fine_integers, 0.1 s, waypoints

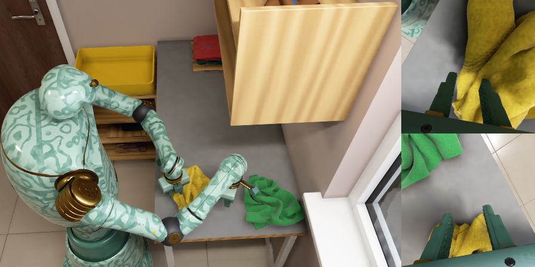R 535 -218 949, -1 0 -100, -55 -83 0, 40. L 361 -81 844, 1 1 -100, 98 18 1, 32. Base. Camera 239 -844 2193, 18 60 -78, 96 -29 0
53464,-21783,94925,30068,-9100,-176,4009,36074,-8088,84436,20115,24104,143,3156,0,0,0

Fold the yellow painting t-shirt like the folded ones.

53438,-21726,94858,30066,-9099,-176,4009,35645,-5988,85121,20111,24206,180,3157,-18,0,4
